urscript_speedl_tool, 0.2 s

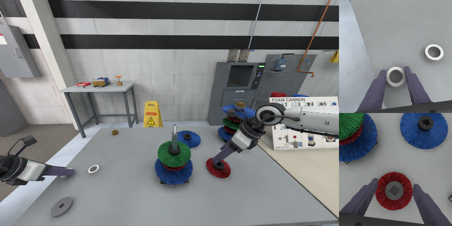R 225 384 375, -30 91 28, 69 0 72, 78. L -453 444 336, 14 82 56, 97 0 -24, 40. Base. Camera 468, 0 43 90, 100 0 0

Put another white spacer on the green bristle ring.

speedl(in_tool([0.000, 0.000, 0.000, 0.00, 0.00, 0.00]), a=5) # right
rq_move(99) # right
speedl(in_tool([0.074, 0.061, -0.078, 0.00, 0.00, 0.00]), a=5) # left
rq_move(255) # left
set_base([0.000, 0.000, 0.00])
